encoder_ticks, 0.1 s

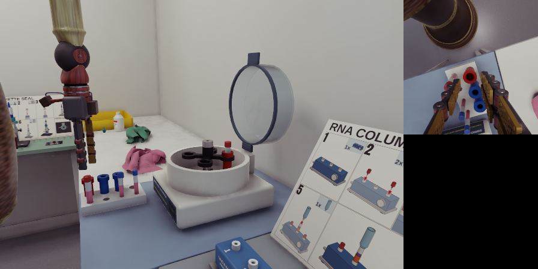R joints -2 11 65 102 -9 1 42, 354 11 956, 0 0 -100, 51 86 0, 39. Torso joints 484. Base. Camera 150 -755 1204, 61 75 -24, 77 -63 -1
2026,2173,2793,3212,1942,2059,2525,39,484,0,0,2048

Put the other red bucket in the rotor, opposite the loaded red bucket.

2030,2178,2857,3145,1932,2059,2531,28,484,0,0,2048
